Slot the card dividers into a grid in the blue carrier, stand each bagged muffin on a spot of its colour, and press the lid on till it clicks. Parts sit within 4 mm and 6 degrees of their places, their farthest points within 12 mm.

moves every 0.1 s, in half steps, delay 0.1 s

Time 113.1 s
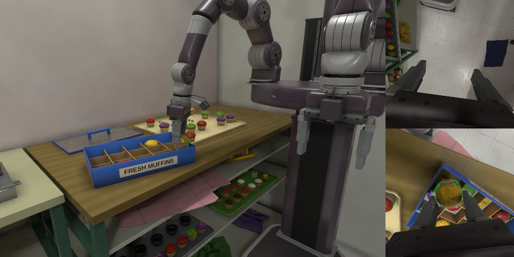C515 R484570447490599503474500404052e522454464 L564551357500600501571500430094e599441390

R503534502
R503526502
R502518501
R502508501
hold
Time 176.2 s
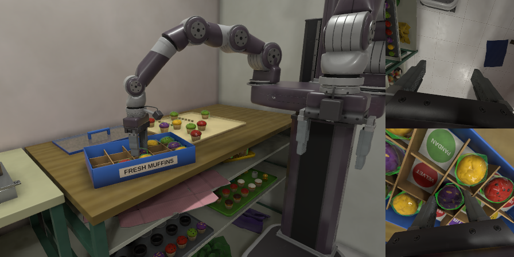C515 R449578445500600500474500403056e499478465 L564551357500600501571500430094e599441390

R505450526
R509456555
R512470587501500503500
R514484612501500505500
R517494625501500505500
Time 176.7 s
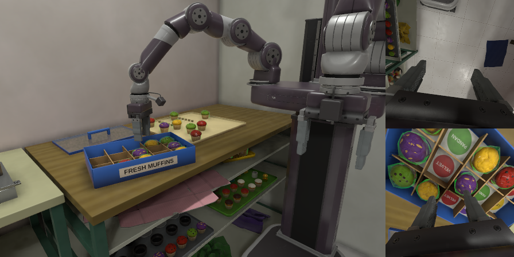C515 R451568458498600500474500403056e502467471 L564551357500600501571500430094e599441390

R519496631502500504500
R518498633502500504500
R516496631504500505500
R519496634504500505500
R519496634502500504500
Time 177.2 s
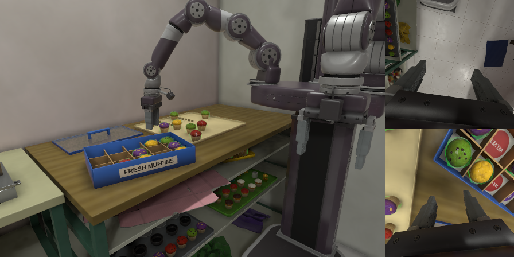C515 R455568492493600501474499403056e503458491 L564551358500600501571500430094e599441390

R518498635502502504500
R516498634504502505500
R518496633503500507500
R518496633503500507500
R518496633504500505500
